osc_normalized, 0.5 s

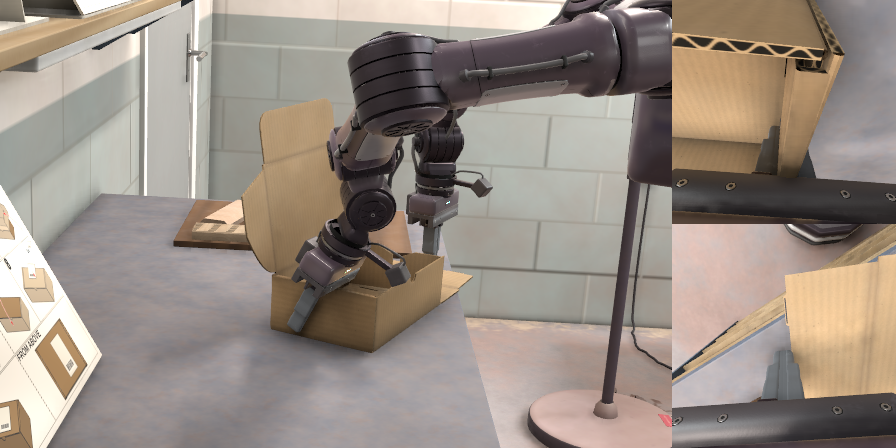R 510 -251 872, 0 0 -100, 1 100 0, 0. L 536 162 884, 44 1 -90, 0 100 1, 9. Base. Camera -140 1432 1412, 43 -87 -26, -89 -46 5

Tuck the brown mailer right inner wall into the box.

[0.001, 0.023, 0.163, 0.440, -0.007, 0.000, 1.00, 0.000, -0.005, 0.001, 0.000, 0.000, 0.000, 0.93, 0.000, 0.000, 0.000]
